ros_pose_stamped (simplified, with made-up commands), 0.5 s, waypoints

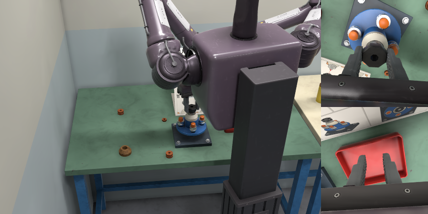R 356 -197 112, 0 0 -100, -38 -92 0, 27. L 299 60 144, 0 0 -100, -11 99 0, 38. Base. Camera -929 546 1047, 79 -23 -56, -29 -96 -2
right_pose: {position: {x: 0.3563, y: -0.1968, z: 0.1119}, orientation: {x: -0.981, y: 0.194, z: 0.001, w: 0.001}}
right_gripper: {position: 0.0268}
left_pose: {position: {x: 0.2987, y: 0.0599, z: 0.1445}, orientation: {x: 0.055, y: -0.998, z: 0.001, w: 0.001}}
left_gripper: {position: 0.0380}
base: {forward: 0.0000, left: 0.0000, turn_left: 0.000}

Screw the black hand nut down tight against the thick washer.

right_pose: {position: {x: 0.3563, y: -0.1969, z: 0.1121}, orientation: {x: -0.981, y: 0.194, z: 0.001, w: 0.001}}
left_pose: {position: {x: 0.2992, y: 0.0603, z: 0.1456}, orientation: {x: 0.143, y: -0.990, z: 0.001, w: 0.002}}
left_gripper: {position: 0.0500}
base: {forward: 0.0000, left: 0.0001, turn_left: 0.000}
